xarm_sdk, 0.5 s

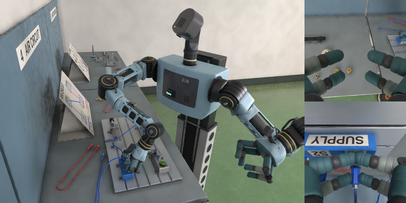R 431 -20 873, 47 -29 -83, 51 86 -1, 0, tips 19 -5 106, 19 5 106, -19 11 108, -19 -11 107. L 376 414 1129, 71 -50 -50, -57 -82 0, 30, tips 19 23 109, 19 -23 109, -19 -23 109, -19 23 109. Base. Camera 927 547 1586, -67 -59 -45, -67 74 4
right.set_servo_cartesian([431.0, -19.6, 872.9, -179.1, 33.8, 149.8])
right.set_gripper_position(0)
right.move_thumb(18.6, -5.4, 105.9)
right.move_index(18.6, 4.7, 105.8)
right.move_middle(-18.6, 11.3, 107.8)
right.move_ring(-18.6, -11.5, 107.4)
left.set_servo_cartesian([376.0, 414.2, 1129.2, 179.5, -60.0, -34.2])
left.set_gripper_position(228)
left.move_thumb(18.5, 23.3, 108.9)
left.move_index(18.6, -22.8, 109.1)
left.move_middle(-18.6, -22.8, 109.1)
left.move_ring(-18.6, 22.8, 109.1)
base.move(0.0, 0.0, 0.0)

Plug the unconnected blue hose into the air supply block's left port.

right.set_servo_cartesian([430.4, -19.9, 873.8, -179.2, 33.9, 149.8])
right.set_gripper_position(149)
right.move_thumb(18.6, -18.0, 109.0)
right.move_index(18.6, 17.9, 108.9)
right.move_middle(-18.6, 18.4, 109.7)
right.move_ring(-18.6, -18.3, 109.4)
left.set_servo_cartesian([375.7, 414.0, 1129.2, 179.6, -60.0, -34.3])
left.move_thumb(18.5, 23.3, 108.8)
left.move_index(18.6, -22.6, 108.7)
left.move_middle(-18.6, -22.6, 108.7)
left.move_ring(-18.6, 22.6, 108.7)
